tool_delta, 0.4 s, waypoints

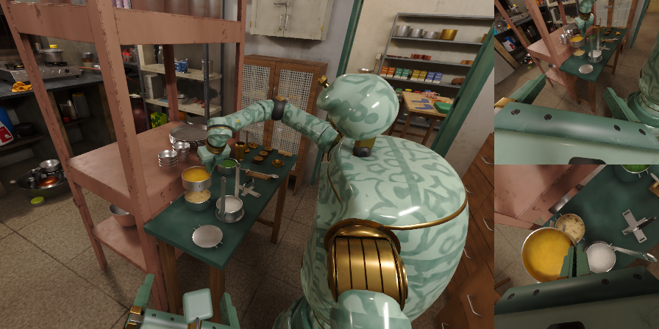R -115 482 783, -22 93 31, 81 0 58, 4. L -66 350 208, -19 39 90, 92 38 3, 110. Base. Camera 689, 3 50 87, 100 -6 0

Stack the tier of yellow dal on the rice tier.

R482544452480499553496 L500500500 B500500500
